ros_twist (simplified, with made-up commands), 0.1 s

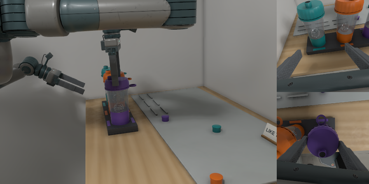R 389 -358 206, 0 -1 -100, -95 -32 0, 91. L 527 -104 132, 43 -75 -50, -87 -50 0, 128. Base. Camera -540 -792 427, 90 34 -26, 33 -94 -7

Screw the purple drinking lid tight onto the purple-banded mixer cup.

right_twist: {linear: {x: 0.000, y: 0.000, z: 0.000}, angular: {x: 0.00, y: 0.00, z: 0.00}}
right_gripper: {position: 0.082}
left_twist: {linear: {x: 0.005, y: -0.004, z: -0.003}, angular: {x: 0.00, y: 0.00, z: 0.00}}
left_gripper: {position: 0.128}
cmd_vel: {linear: {x: 0.000, y: 0.000}, angular: {z: 0.00}}
